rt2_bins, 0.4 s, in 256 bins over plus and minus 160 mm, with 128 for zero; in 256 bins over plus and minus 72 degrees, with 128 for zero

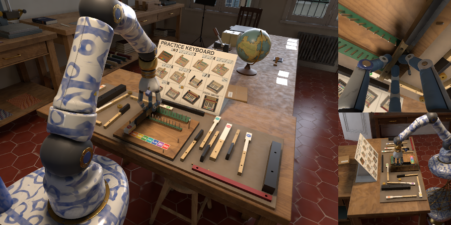R 528 65 69, 1 -6 -100, 0 100 -6, 16, tips 0 -15 149, 13 10 146, -14 10 147. Base. Camera -172 -371 585, 75 37 -55, 47 -88 5

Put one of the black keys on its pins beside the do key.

0 128 128 133 128 128 128 213 128 123 128 131 130 128 125 131 128 128 128 128
